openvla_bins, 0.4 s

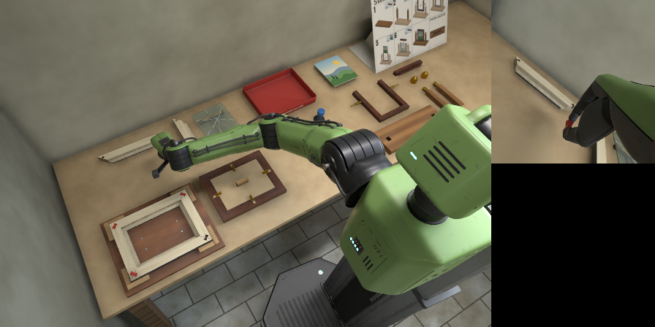R -281 -31 1239, -12 33 94, -56 -80 21, 4, tips 15 34 124, 16 61 125, 6 45 64, -10 42 57. Base. Camera 1922, 1 -54 -84

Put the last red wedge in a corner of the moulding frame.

141 151 112 137 96 84 0 128 128 128 128 128 128 128 128 128 128 128 128 128 128 128
